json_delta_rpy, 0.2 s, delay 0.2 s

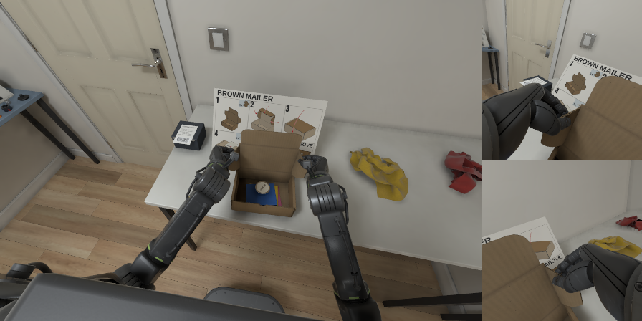R 535 -132 187, 64 52 -57, 63 -77 1, 0, tips 14 34 104, 18 45 105, 4 44 105, -10 42 102, -22 40 91. L 534 92 188, 64 -52 -57, -64 -77 -1, 0, tips 13 -32 104, 18 -43 105, 4 -42 104, -11 -40 102, -23 -39 91. Base. Head 8 52. Camera 125 11 683, 61 9 -79, 14 -99 0

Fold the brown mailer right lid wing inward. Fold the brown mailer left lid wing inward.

{"right": {"position": {"x": -15.0, "y": 3.5, "z": -10.9}, "rotation": {"roll": 0.4, "pitch": -2.7, "yaw": -1.8}, "middle": {"middle_x": 0.2, "middle_y": -1.9, "middle_z": -1.3}}, "left": {"position": {"x": -14.4, "y": -3.8, "z": -9.7}, "rotation": {"roll": -0.1, "pitch": -3.1, "yaw": 1.7}}}
